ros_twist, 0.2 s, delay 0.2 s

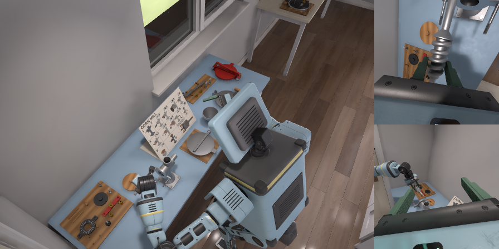R 391 21 551, 46 89 -7, 82 -39 41, 110. L 451 456 245, 43 -2 -90, -88 -20 -42, 39. Base. Camera -155 676 1561, 44 -41 -80, -69 -72 -1

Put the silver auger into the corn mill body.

right_twist: {linear: {x: 0.000, y: 0.000, z: 0.000}, angular: {x: 0.00, y: 0.00, z: 0.00}}
right_gripper: {position: 0.110}
left_twist: {linear: {x: -0.003, y: -0.002, z: 0.001}, angular: {x: 0.00, y: 0.00, z: 0.00}}
left_gripper: {position: 0.000}
cmd_vel: {linear: {x: 0.000, y: 0.000}, angular: {z: 0.00}}
